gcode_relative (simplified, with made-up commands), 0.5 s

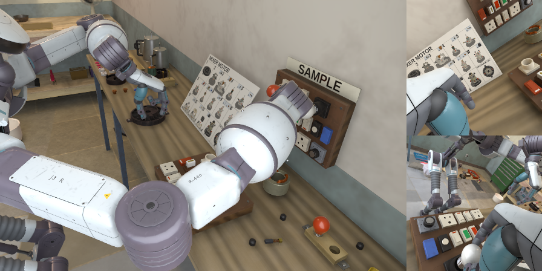R 718 -337 147, -1 0 -100, -63 78 0, 21, tips 22 30 153, 23 87 155, 9 56 79. L 588 17 171, 0 0 -100, -100 -1 0, 31, tips 21 -23 153, 21 -93 155, 9 -55 93. Camera 314 -902 686, 39 74 -54, 90 -44 4

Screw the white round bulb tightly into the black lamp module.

T1 G91 G1 X-0.2 Y0.2 Z0.7 A0.0 B0.3 C-36.4 S6.3
T2 G91 G1 X0.0 Y-0.2 Z0.0 A0.0 B0.0 C0.0 S31.1
